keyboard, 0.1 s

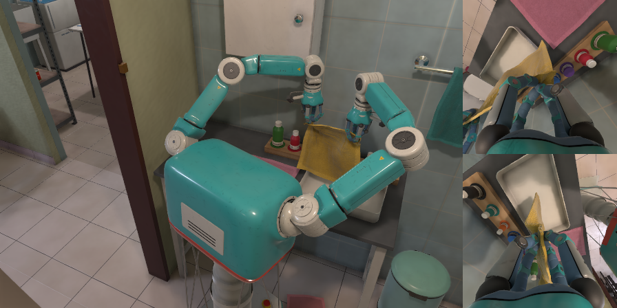R 413 735 1082, -4 100 3, -99 -5 11, 2, tips 0 -6 125, 9 0 124, 0 9 126, -6 0 124. L 281 734 1211, 4 100 -4, -87 6 49, 0, tips 0 -1 120, 13 0 121, 0 -8 117, -7 0 121. Base. Camera 1020, -2 59 81, 100 3 0

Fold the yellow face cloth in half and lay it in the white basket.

R> x2 B -1 0 0.1
